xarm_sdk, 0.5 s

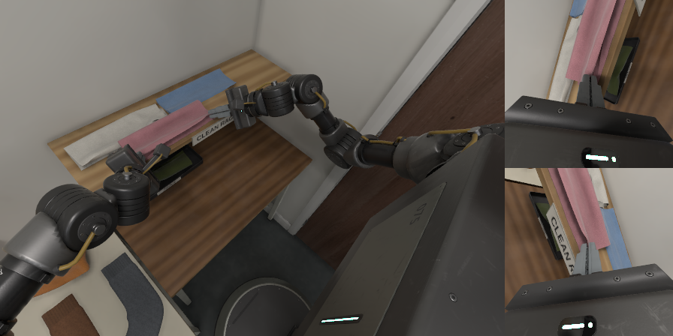R 628 -193 354, 74 42 -52, 62 -15 77, 2. L 628 57 355, 73 -42 -54, -63 -10 -77, 1. Camera 224 172 868, 30 -49 -82, -73 -67 13
right.set_servo_cartesian([628.3, -192.6, 354.5, 124.4, -21.7, 105.3])
right.set_gripper_position(17)
left.set_servo_cartesian([627.7, 56.9, 355.1, -125.4, -19.9, -106.4])
left.set_gripper_position(11)

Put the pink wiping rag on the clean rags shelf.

right.set_servo_cartesian([621.7, -192.6, 352.6, 125.3, -21.8, 104.8])
right.set_gripper_position(0)
left.set_servo_cartesian([621.2, 56.4, 353.7, -125.8, -19.8, -106.2])
left.set_gripper_position(8)
